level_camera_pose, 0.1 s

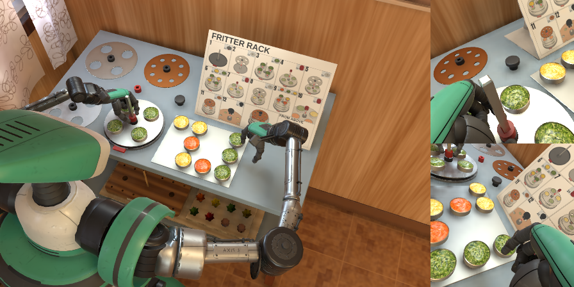R 94 1121 742, -24 97 -11, -41 0 91, 42, tips 15 8 124, 15 86 126, 6 43 74, -10 40 66, -21 39 59. L -294 1159 908, 34 91 -23, -57 0 -82, 16, tips 15 -25 124, 15 -67 125, 7 -45 63, -10 -43 56, -22 -42 50. Base. Camera 1213, -1 83 56, 100 1 0
R524780436476597489459500591042t500500500i500500500m500500500r500500500l500500500 L426790477534591477443500418016t500500500i500500500m500500500r500500500l500500500 B500500500

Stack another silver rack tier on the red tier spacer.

Rl500500499 L426787477534591477443500418018t500501500i500498500m500501505r500502504l500501503
